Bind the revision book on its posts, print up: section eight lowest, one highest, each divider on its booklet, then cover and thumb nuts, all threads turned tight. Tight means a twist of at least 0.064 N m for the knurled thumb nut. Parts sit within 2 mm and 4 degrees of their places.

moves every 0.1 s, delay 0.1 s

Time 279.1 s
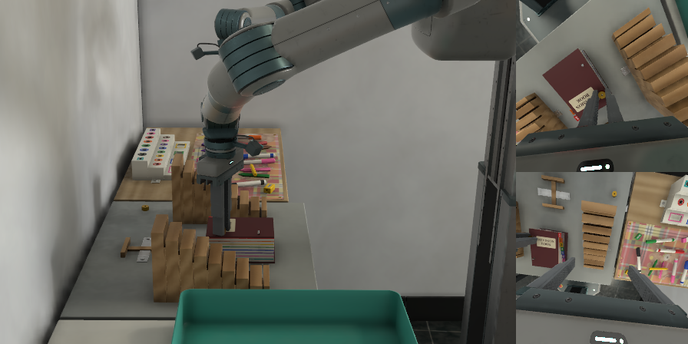C520 R486640696500600500500500600128e529576769 L481674630500600500468500405017e501565558

hold
L501499499500512500500
L501500499500526500500
L501500499500536500500e494490508
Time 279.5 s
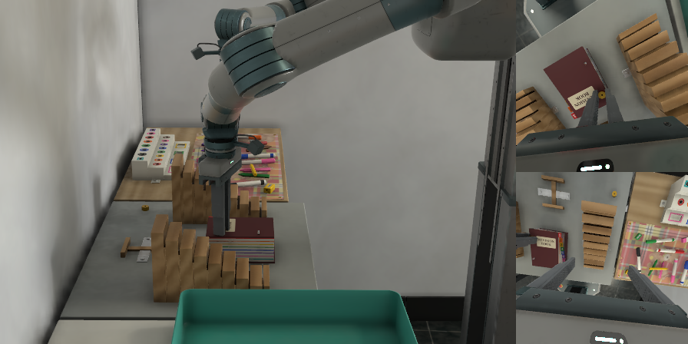C520 R486640696500600500500500600128e529576769 L481674630500600500459500409017e501564558

L501500499500539500500
L501501499500540500500
L501501499500538500500
L501501499500527500500
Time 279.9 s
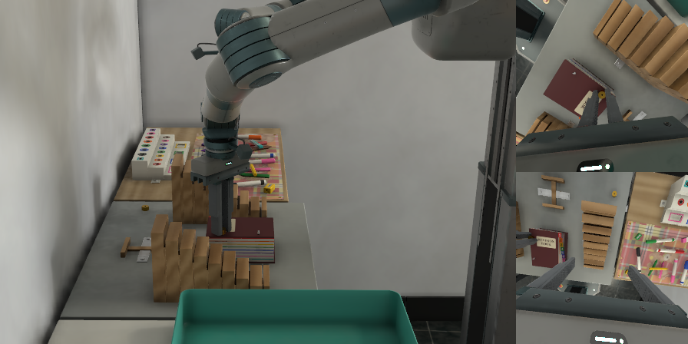C520 R486640696500600500500500600128e529576769 L481674630500600500423500436017e499561560

L501501499500515500500
hold
hold
hold
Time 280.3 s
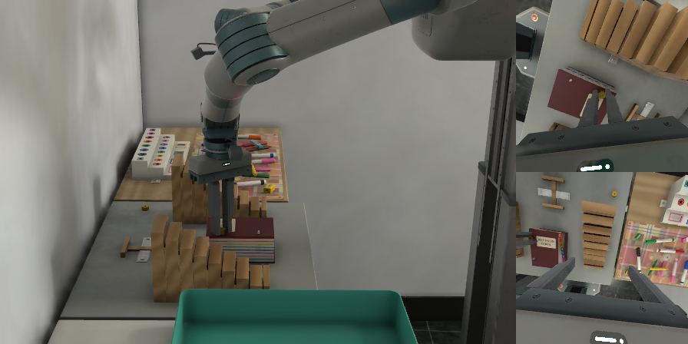C520 R486640696500600500500500600128e529576769 L481674630500600500416500446017e499560561

hold
L501499499
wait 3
R498499500500500500460 L501499499500500500517
R492499500500500500460
R477499501500500500460
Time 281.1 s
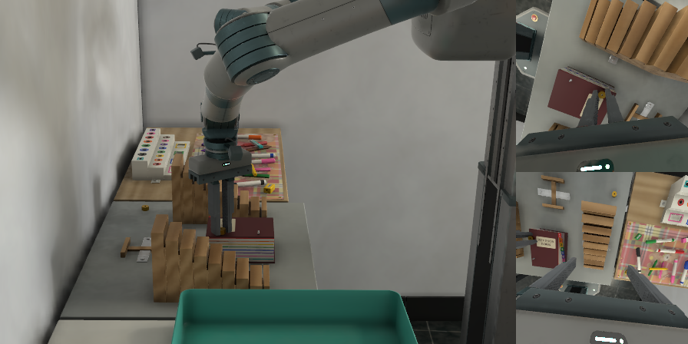C520 R484640696500600500500500600083e529576769 L481674630501600500416500446017e499560561

R463499503500500500460
R449499504500500500460
R441498505500500500481 L501497499
R436498505 L501490498
